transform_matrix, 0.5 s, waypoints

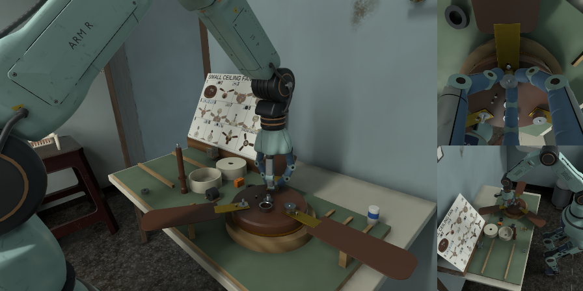R 483 -100 853, -1 0 -100, -24 -97 0, 19, tips 0 -18 146, 14 8 145, -14 11 146. Base. Camera -77 -395 1198, 72 60 -35, 62 -78 -8
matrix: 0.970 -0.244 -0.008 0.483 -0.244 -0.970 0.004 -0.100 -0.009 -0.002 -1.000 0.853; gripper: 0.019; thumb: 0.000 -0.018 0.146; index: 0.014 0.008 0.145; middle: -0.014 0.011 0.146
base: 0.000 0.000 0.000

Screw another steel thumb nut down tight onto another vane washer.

matrix: 0.984 -0.179 -0.008 0.482 -0.179 -0.984 0.003 -0.099 -0.008 -0.002 -1.000 0.853; gripper: 0.032; thumb: 0.000 -0.026 0.146; index: 0.021 0.011 0.146; middle: -0.021 0.014 0.146
